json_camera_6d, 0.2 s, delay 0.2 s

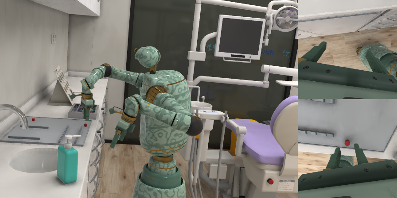R -383 115 2009, -7 98 21, -42 -22 88, 38. L -151 204 1572, -41 87 26, 26 -17 95, 110. Base. Camera 600, 9 -98 -19
{"right": {"position": [-0.383, 0.115, 2.009], "rotation": [-0.905, 0.022, -0.425, -0.419, -0.218, 0.881], "gripper": 0.038}, "left": {"position": [-0.151, 0.204, 1.572], "rotation": [-0.877, -0.455, 0.155, 0.255, -0.167, 0.952], "gripper": 0.110}, "base": [0.000, 0.000, 0.000]}

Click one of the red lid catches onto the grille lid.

{"right": {"position": [-0.384, 0.120, 2.010], "rotation": [-0.904, 0.016, -0.426, -0.419, -0.214, 0.882], "gripper": 0.038}, "left": {"position": [-0.151, 0.204, 1.572], "rotation": [-0.877, -0.456, 0.155, 0.255, -0.167, 0.952], "gripper": 0.110}, "base": [0.000, 0.000, 0.000]}
